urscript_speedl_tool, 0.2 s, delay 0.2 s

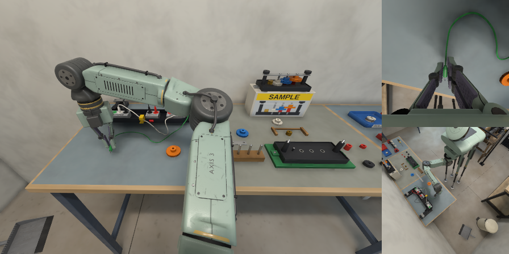R -290 385 405, 3 100 -2, 94 -3 33, 9. Base. Head 0 38. Camera 441, 0 61 79, 100 0 0

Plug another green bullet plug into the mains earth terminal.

speedl(in_tool([0.053, -0.044, -0.017, -0.06, 0.56, 1.29]), a=5)
rq_move(255)
set_base([0.000, 0.000, 0.00])
set_head([0.00, 0.00])
